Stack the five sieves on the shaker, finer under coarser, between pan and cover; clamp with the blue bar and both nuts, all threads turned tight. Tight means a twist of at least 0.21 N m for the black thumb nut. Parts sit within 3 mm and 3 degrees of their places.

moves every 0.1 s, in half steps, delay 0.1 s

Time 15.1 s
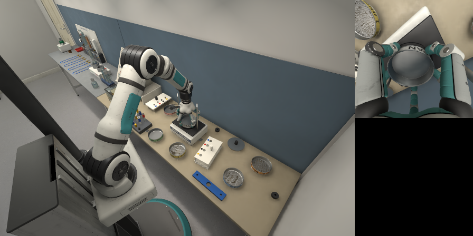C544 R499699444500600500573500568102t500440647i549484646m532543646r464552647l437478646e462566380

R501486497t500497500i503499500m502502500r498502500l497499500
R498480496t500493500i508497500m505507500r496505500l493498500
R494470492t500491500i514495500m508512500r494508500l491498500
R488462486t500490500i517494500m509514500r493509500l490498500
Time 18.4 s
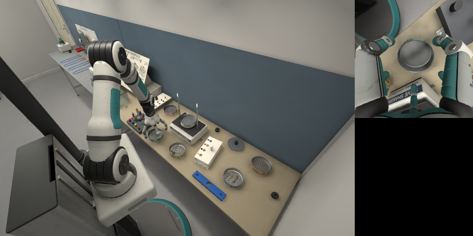C544 R444712436500600500573500568129t500428647i568478646m543559647r458559647l430477647e437561384

R496540500i489504500m493491500r507491500l511504500
R497528499t500505500i489504500m493491500r507491500l511504500
R499514498t500505500i495502500m497496500r503496500l505502500
R501506497t500506500i501500500m497496500r503496500l501500500
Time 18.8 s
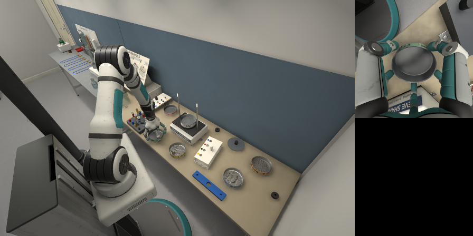C544 R443721437500600500573500568106t500437647i556482646m535548647r465549647l443482646e437567390

Rt500507500m501500500r499500500
Rt500498500i493502500m497495500r503495500l506502500
Rt500503500i485504499m492488499r508489499l514505499
Rt500509499i479507497m486482496r513482496l521507497
R499496498
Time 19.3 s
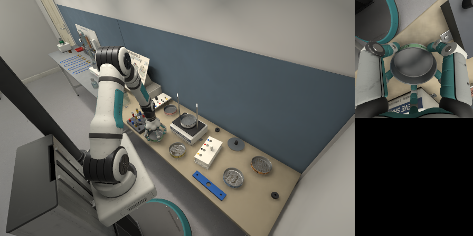C544 R443722437500600500573500568101t500440647i555482647m534546647r466547647l444482647e437568390

R499486498t500510499m488485497r512485497
R501472497m488486497r511486497
R504452495l520508497
R513434491
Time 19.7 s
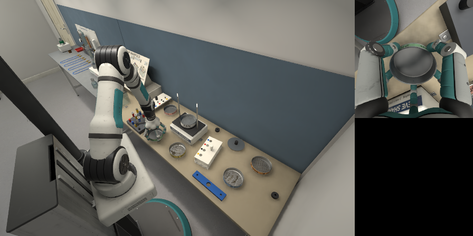C544 R443719437500600500573500568098t500441647i554482647m533545647r467545646l445481647e437566389

R529424485
R543424478
R558426473
R570430471
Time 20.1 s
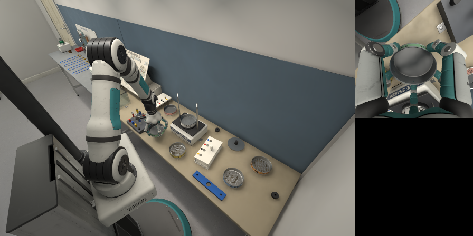C544 R449704434500600500573500568098t500441647i554482647m533545646r467545646l445481647e439557378

R580438472
R584446475
R585454481
R582462489
